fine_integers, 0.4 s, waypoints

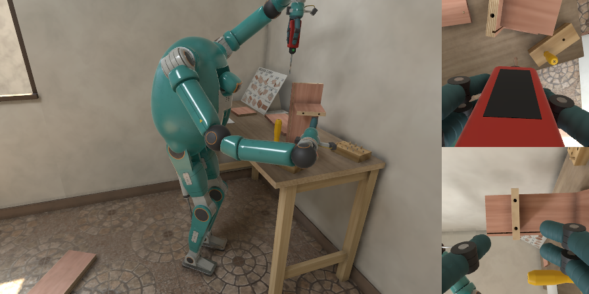R 535 -202 977, 9 100 0, 2 0 -100, 44, tips 0 -31 145, 12 30 146, -12 30 146. L 400 85 1265, -2 -2 -100, 30 -95 2, 35, tips 0 25 144, 12 -27 146, -12 -27 146. Base. Camera 517 -1191 1325, -30 86 -41, 94 33 1
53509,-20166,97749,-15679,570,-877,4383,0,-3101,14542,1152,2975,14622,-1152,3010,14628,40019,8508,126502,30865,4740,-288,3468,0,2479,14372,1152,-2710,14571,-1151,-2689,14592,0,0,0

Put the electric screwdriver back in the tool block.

53523,-20207,97777,-15672,566,-882,4414,0,-3112,14538,1152,2987,14615,-1151,3022,14621,42677,177,113983,31307,-1300,-544,1969,0,-1940,11754,1152,1136,12917,-1152,1244,12744,-1,1,1
